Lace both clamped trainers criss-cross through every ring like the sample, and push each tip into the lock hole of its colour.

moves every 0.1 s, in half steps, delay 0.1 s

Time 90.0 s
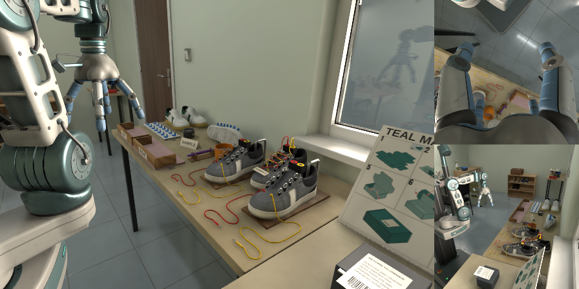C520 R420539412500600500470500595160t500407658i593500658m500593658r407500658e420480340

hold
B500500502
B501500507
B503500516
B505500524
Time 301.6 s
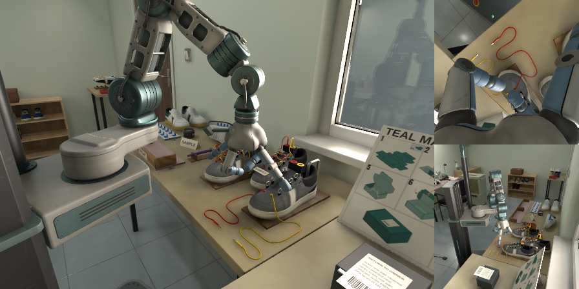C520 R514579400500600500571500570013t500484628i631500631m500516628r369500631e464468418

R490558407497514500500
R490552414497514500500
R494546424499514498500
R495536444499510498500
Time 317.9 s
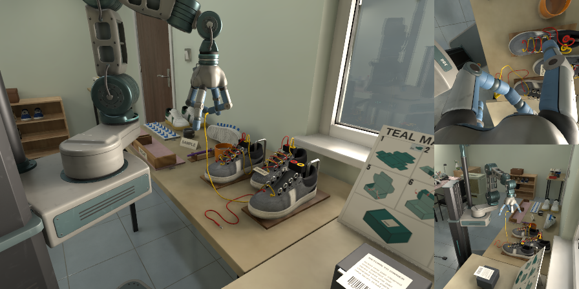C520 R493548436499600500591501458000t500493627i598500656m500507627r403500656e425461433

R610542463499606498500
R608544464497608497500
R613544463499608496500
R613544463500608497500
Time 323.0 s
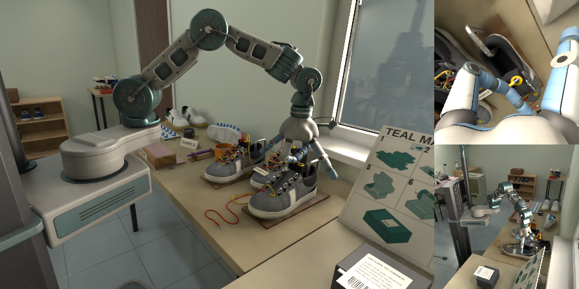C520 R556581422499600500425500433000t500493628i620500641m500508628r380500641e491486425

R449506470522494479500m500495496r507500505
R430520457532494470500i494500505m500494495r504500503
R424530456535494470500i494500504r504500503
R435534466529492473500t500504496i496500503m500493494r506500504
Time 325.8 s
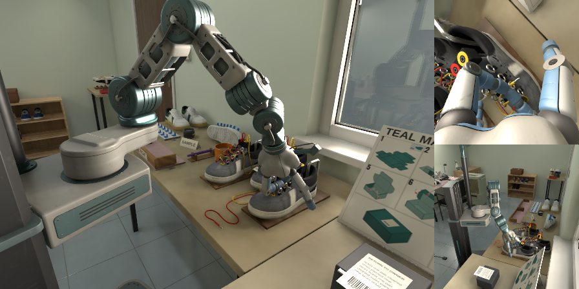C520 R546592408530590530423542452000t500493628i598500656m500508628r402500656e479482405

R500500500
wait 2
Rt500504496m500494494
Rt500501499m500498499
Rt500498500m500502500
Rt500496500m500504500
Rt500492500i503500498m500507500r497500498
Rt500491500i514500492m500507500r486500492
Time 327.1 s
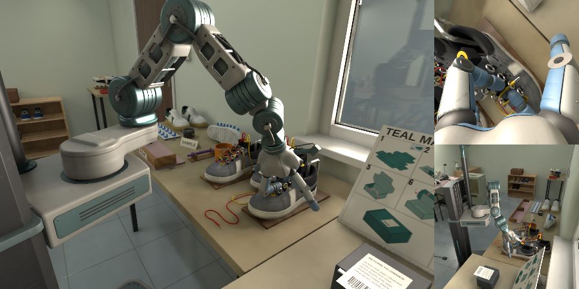C520 R546592408530590530423542452016t500482627i612500648m500516628r386500647e479482405

R493482495t500501500i508500493r494500494
R492476491r496500497
R495478488496500498500t500503500
R505490481491500495500
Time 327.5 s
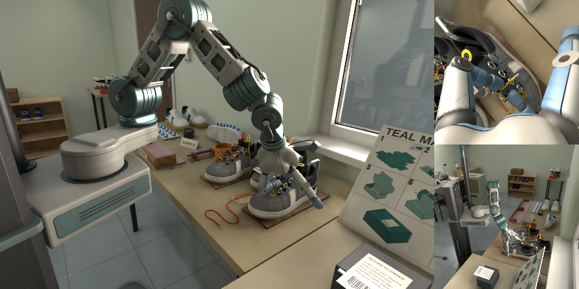C520 R544589407530590530423542452017t500481627i623500639m500517628r377500639e477480405

R513502478489500493500t500502500
R518514485492500494500e501516502
R516522494495500497500e505516503
R510524502
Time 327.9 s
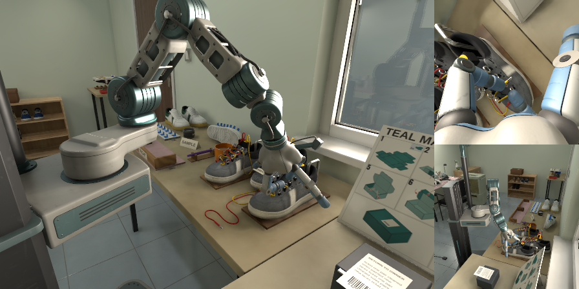C520 R547589403534591524424542450014t500483627i623500638m500517628r376500638e476481406

R508520504
R505516503
R504510505
hold
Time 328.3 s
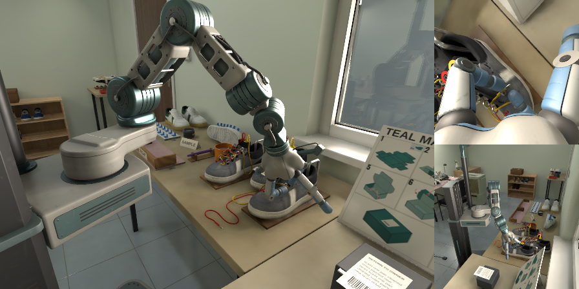C520 R549593403534591523424541449014t500484627i623500638m500517628r376500638e479483406

Rm500499500
hold
Rt500500501
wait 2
Rt500505500m500495500
hold
Rt500505500m500495500
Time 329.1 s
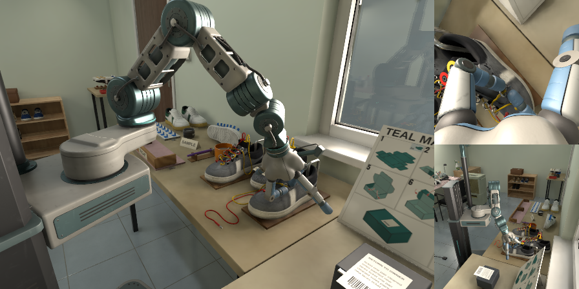C520 R549593403534591523425542449011t500485628i623500638m500515628r376500638e479484405

Rt500505500m500495500
Rt500505500m500495500
Rt500505499m500494499
Rt500502497i499500501m500496496
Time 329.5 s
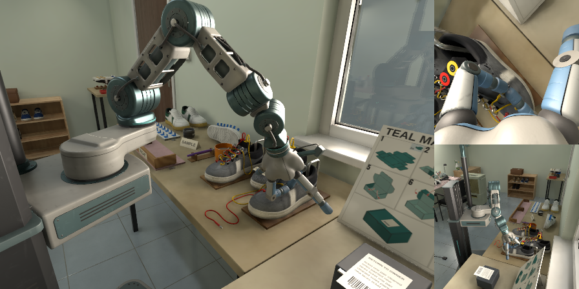C520 R549593404534591523424542449000t500491628i623500638m500510629r376500638e480484405

Ri496500503r502500502
R500500500t500503497i495500505m500495495r503500503
R503498495t500503499i495500504m500496497r503500503
R507498489
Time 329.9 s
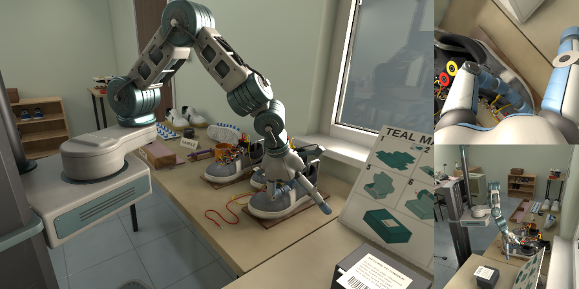C520 R549594404534591523424541449000t500492627i621500641m500508627r378500640e480484405

R513498478i496500503m500496497r502500502
R517492473t500503498i494500504m500495496r503500503
R515478474i493500505m500494495r505500504
R513462476t500503497i493500505r506500505
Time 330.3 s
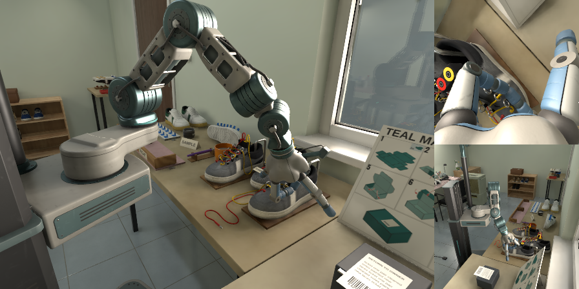C520 R551593400534591523424541449000t500493628i616500645m500508628r381500642e481484403

R511448475500502503500t500504496i493500505r506500505
R503442466499504511500i493500504m500494494r507500505
R492440447496506524500i493500504r504500503
R482442426494506534500i492500504m500493494r503500502
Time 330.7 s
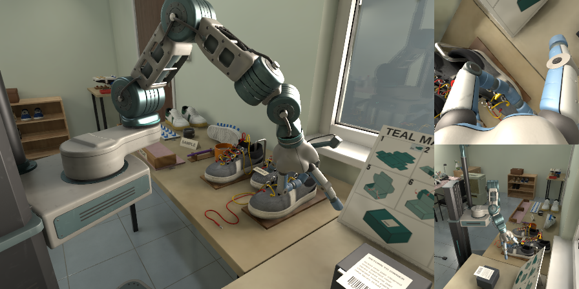C520 R553583394532592522422539450000t500493628i607500651m500508628r387500648e480481402

R477450410491508536500t500505495i493500504m500492492r503500502
R475458398491512533500m500491492r502500501
R469470388491512523500t500506494i498500501m500491491
R466482379492512512500i501500499m500490491r501500501
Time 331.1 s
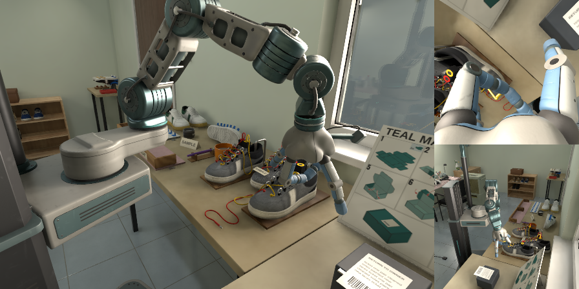C520 R548572376510598516413516454000t500493628i599500655m500508628r391500650e484479397

R465486375491512508500i502500499r502500501e503514453
R464488373491512508500
R465488375490512506500i499500500r501500500
R466488372491514505500i498500501m500489490r503500502
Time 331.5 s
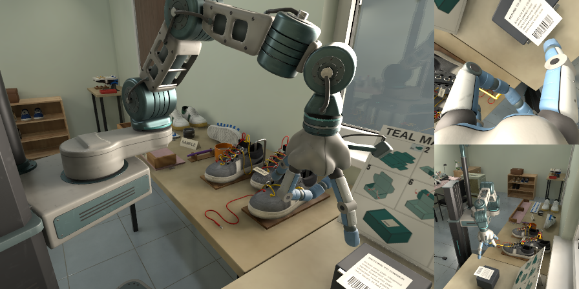C520 R540568349504599509408507461000t500493628i600500654m500508628r393500651e485481386

R465488375491512505500i497500501m500490490r505500503
R467488379491512505500t500505495i498500501m500492492r506500503
R472486393491510502500m500492493r502500501
R477486410493506501500t500504496i499500501m500494494r502500501
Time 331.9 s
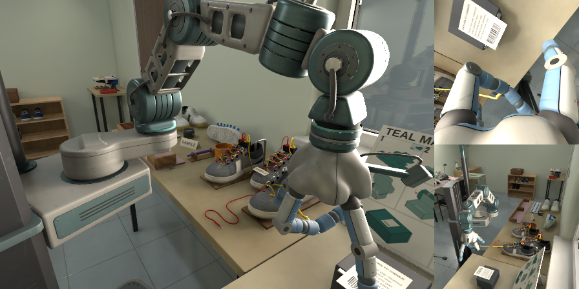C520 R533566322501600503405502470000t500493628i598500655m500508628r398500654e487484373

R483484430r503500501
R490484448498502501500r502500501
R493488464r502500501
R495492478r502500501
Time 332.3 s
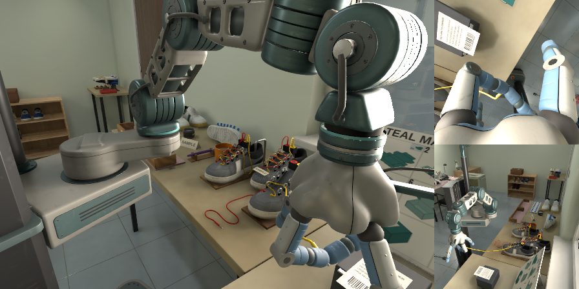C520 R529562306500600500404500473000t500493628i597500656m500508628r401500655e487486364

R498496491
hold
hold
hold
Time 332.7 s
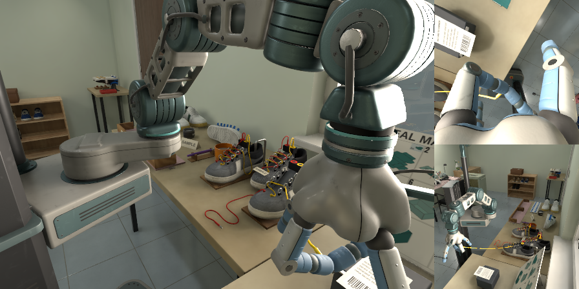C520 R529561303500600500404500473000t500493628i597500656m500508628r402500656e488487362

hold
hold
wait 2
R503498516
R507498536500498500500
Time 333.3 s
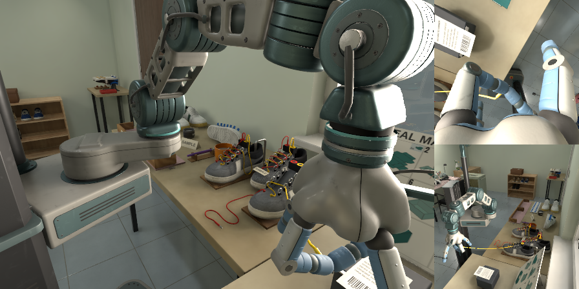C520 R529561303500600500404500473000t500493628i597500656m500508628r402500656e488486362

R513496565500490500500
R519496588500478500500e493484566
R521500603498452501500e493484576
R522504610498426501500e490482579
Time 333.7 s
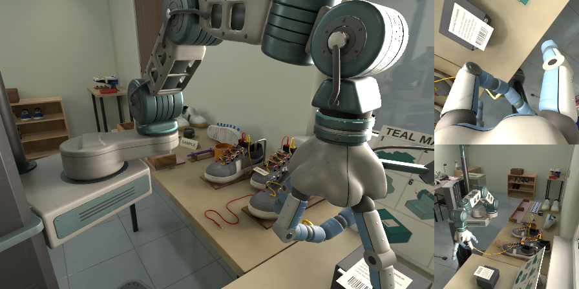C520 R532561318500600500408500461000t500493628i597500656m500508628r402500656e486484371

R522508610500408500500m500493494
R522512610501398502500t500505495m500492493
R520512608501394502500t500506494m500491491
R523512608501394502500t500507493m500490490
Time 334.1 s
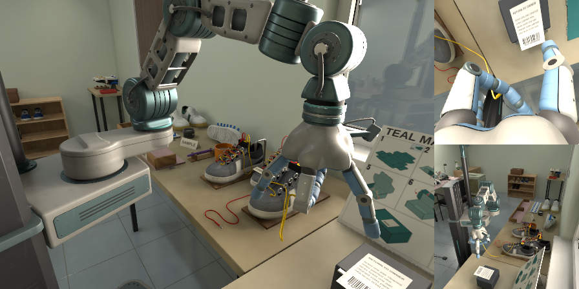C520 R536563342500600499454499411000t500493628i597500656m500508628r402500656e484480387

R523512608500394500500m500489489
R522512610500394500500t500508492m500488488
R522510610501394502500
R520512608501394502500
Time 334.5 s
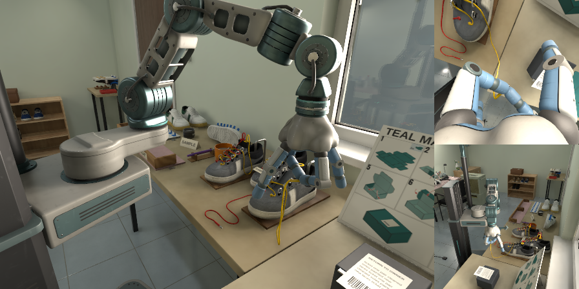C520 R541566366500600499531499405000t500493628i597500656m500508628r402500656e483477400

R523512608500394500500e498504551
R522512610500394500500e500504550
R522510610501394502500e503506547
R522512607503396500500
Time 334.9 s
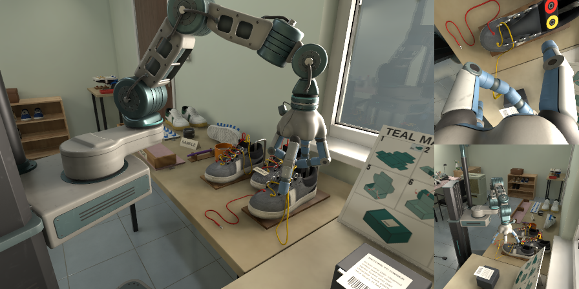C520 R546568389500600499590500456000t500493628i597500656m500508628r402500656e482477411

R523514606502398499500
R522516601500404500500
R525520592500424500500
R525524576500448500500
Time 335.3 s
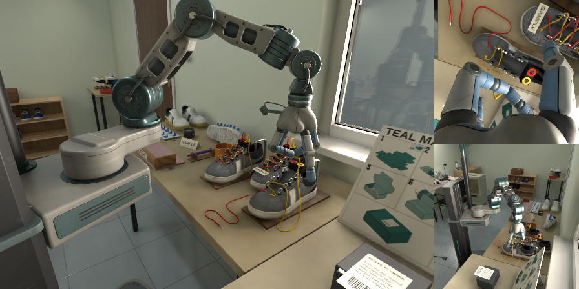C520 R551571411500600500596500527000t500493628i597500656m500508628r402500656e484479420

R524528556502474499500
R521532540502492499500
R515528521500498500500t500506494m500491491r501500500
R508524509t500504496i499500500m500494495r502500500
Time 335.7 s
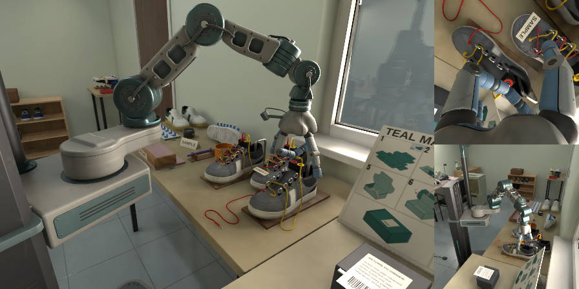C520 R555578423500600500590500544000t500493628i597500656m500508628r402500656e489483425

R503516503r501500500
R500508500
R500504500i501500500r499500500
hold
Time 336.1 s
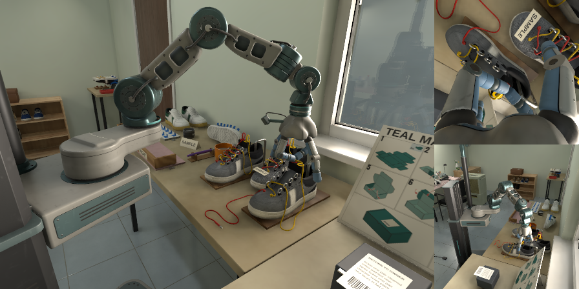C520 R556581423500600500590500544000t500493628i596500656m500508628r404500656e491485425

R500500500
hold
hold
hold
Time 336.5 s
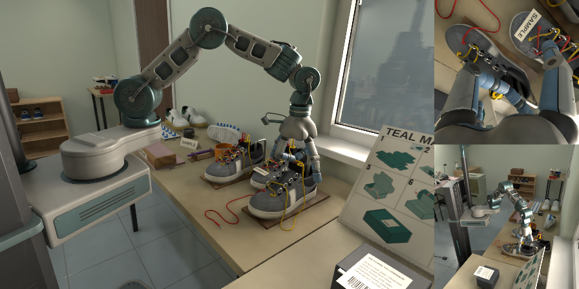C520 R556581423500600500590500544000t500493628i597500656m500508628r403500656e491485425

hold
Rt500502498m500497497
Rt500501500m500499500
Rt500498500m500502500
Rt500496500m500504500
Rt500491499i506500497m500509499r494500497
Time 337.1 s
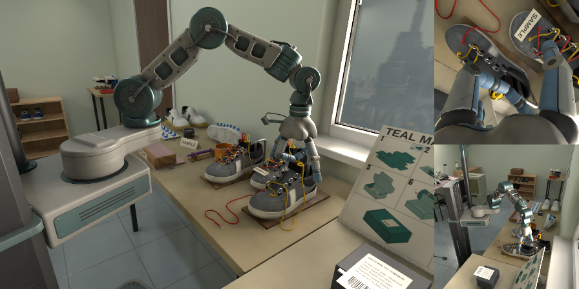C520 R556581423500600500590500544000t500492628i597500656m500508628r403500656e491485425

Rt500493500i515500491m500507500r485500492
Ri520500488m500504500r479500487
Rt500499500i517500488m500501500r481500487
R502500496i513500490r487500490
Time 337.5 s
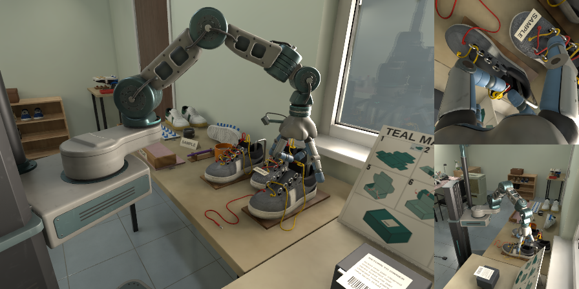C520 R556581423500600500590500544012t500484628i609500650m500516628r390500650e491485425

R507502486i508500493r493500494
R510502478r496500496
R513504476i503500497
R510502481
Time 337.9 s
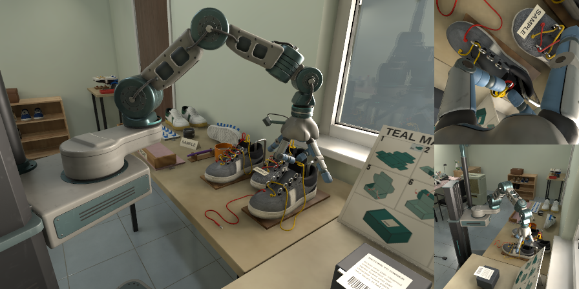C520 R557581421500600500590500544012t500484628i622500640m500516628r378500640e492485424

R505500491r499500499
hold
hold
hold
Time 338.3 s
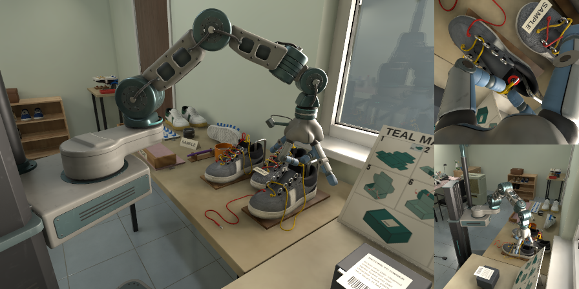C520 R559581418500600500590500544012t500484627i624500638m500515627r376500638e493486423

hold
R500500500
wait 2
Rt500505500m500495500
hold
Rt500505500m500495500
Rt500505500m500495500
Rt500505500m500495500
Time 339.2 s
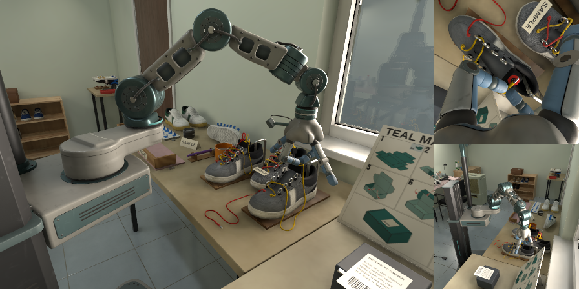C520 R559581418500600500590500544002t500490628i624500638m500511628r376500638e493486423

Rt500501499m500498499
Rt500501498i497500503m500497497r502500501
Ri495500505r503500503
R500498500t500503498i493500506m500496497r505500504
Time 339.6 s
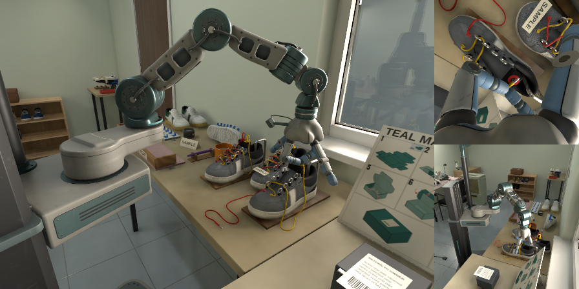C520 R559581418500600500590500544000t500492627i623500639m500508627r377500639e493486423

R500492500i496500503r507500505
R495490494502502493500i497500502m500496497r506500505
R483490486506502485500t500503498i496500503m500495496r506500505
R463498474511504473500i493500505r505500504
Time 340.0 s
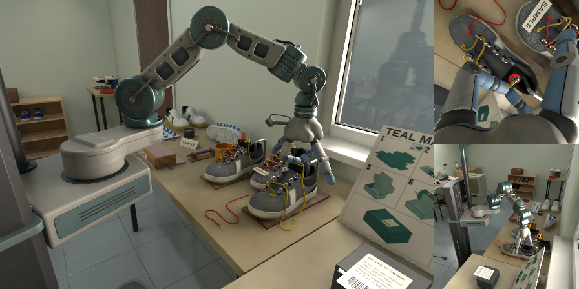C520 R558580417503600501590497543000t500492627i617500644m500508627r384500645e492485422

R447512461516506457500t500504497i493500505m500494495r505500504
R443522457518506453500i493500505r503500502e409470469
R453528466516508460500t500504496i494500504m500493494r503500502
R473532481514508473500i495500503m500492493r499500499
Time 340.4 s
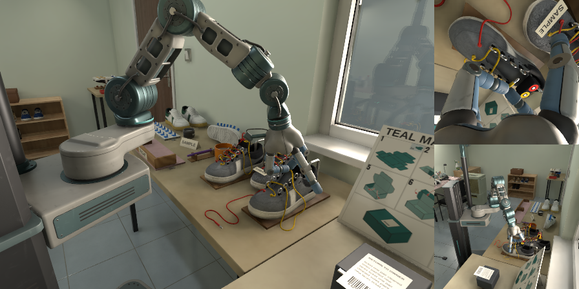C520 R548583410532594511586466537000t500492628i609500650m500508628r389500649e475477417

R495532494508508488500
R505526503503506497500t500505495i496500502m500492492r502500501
R506518508501504502500i495500503m500491492r505500503
R504510505t500506495i494500503m500491491r507500504
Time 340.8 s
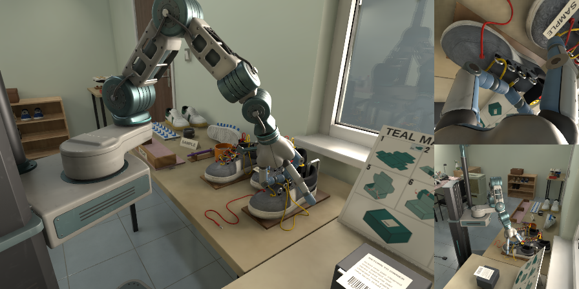C520 R547589409540590514585457531000t500492627i604500652m500508628r390500649e473478414

Rr507500504
Ri496500502r507500504
Rr506500503
hold
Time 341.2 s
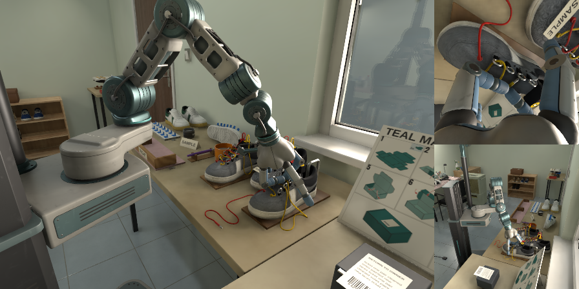C520 R548590410540590514585457530000t500492627i599500655m500508628r398500654e474479414

Rr504500502
hold
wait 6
R500500506499496498500
R499500511497492497500
